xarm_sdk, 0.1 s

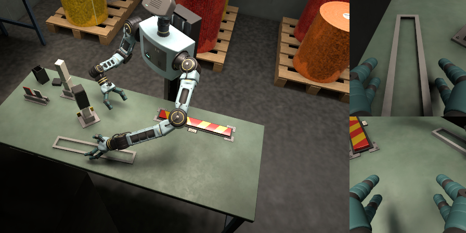R 381 -38 80, -1 81 -59, 100 2 0, 89, tips 19 -53 131, 19 53 131, -19 53 131, -19 -53 131. L 649 99 34, 47 -67 -57, -82 -58 0, 95, tips 19 56 131, 19 -56 131, -19 -56 131, -19 56 131. Base. Camera 853 880 1297, -44 -41 -80, -73 68 5
right.set_servo_cartesian([380.6, -38.1, 79.5, -179.9, -54.2, 90.8])
right.set_gripper_position(677)
right.move_thumb(18.6, -52.5, 130.8)
right.move_index(18.6, 52.6, 130.8)
right.move_middle(-18.6, 52.7, 131.0)
right.move_ring(-18.6, -52.8, 130.9)
left.set_servo_cartesian([648.6, 98.6, 33.8, 179.9, -55.0, -54.7])
left.set_gripper_position(727)
left.move_thumb(18.6, 55.9, 131.0)
left.move_index(18.6, -55.8, 131.3)
left.move_middle(-18.6, -55.7, 131.5)
left.move_ring(-18.6, 55.6, 131.1)
base.move(0.0, 0.0, 0.0)

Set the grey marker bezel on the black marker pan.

right.set_servo_cartesian([380.5, -38.0, 79.6, -179.9, -54.2, 90.9])
right.set_gripper_position(681)
right.move_thumb(18.6, -52.1, 130.7)
right.move_index(18.6, 53.0, 130.8)
right.move_middle(-18.6, 53.1, 130.9)
right.move_ring(-18.6, -52.6, 131.2)
left.set_servo_cartesian([648.7, 98.2, 28.7, 180.0, -54.9, -54.6])
left.set_gripper_position(726)
left.move_thumb(18.6, 55.6, 130.9)
left.move_index(18.6, -56.1, 131.2)
left.move_middle(-18.6, -56.0, 131.4)
left.move_ring(-18.6, 55.9, 131.1)
base.move(0.1, -0.1, 0.0)
